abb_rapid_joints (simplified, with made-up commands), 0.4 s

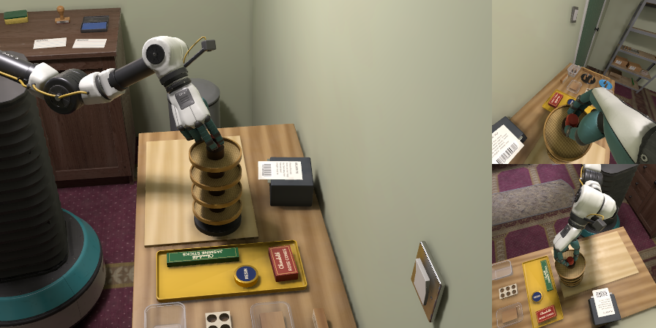R joints 69 33 54 -12 -86 73, 601 -630 267, 41 -2 -91, -5 -100 0, 21, tips 15 28 125, 24 63 126, 6 65 126, -10 40 63, -21 39 57. Torso joints 290. Base. Camera 349 -1749 1095, 22 75 -62, 96 -28 0
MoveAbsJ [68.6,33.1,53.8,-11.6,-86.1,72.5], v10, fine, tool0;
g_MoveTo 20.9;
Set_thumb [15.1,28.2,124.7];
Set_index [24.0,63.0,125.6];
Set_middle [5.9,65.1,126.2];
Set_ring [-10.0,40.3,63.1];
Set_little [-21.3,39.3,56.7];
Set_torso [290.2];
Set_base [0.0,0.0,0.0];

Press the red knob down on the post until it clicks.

MoveAbsJ [69.2,33.0,53.7,-11.8,-86.4,72.3], v10, fine, tool0;
g_MoveTo 6.1;
Set_thumb [16.1,41.0,121.6];
Set_index [22.9,57.0,123.6];
Set_middle [5.7,57.2,123.8];
Set_ring [-9.9,40.4,58.4];
Set_little [-20.2,40.5,54.2];
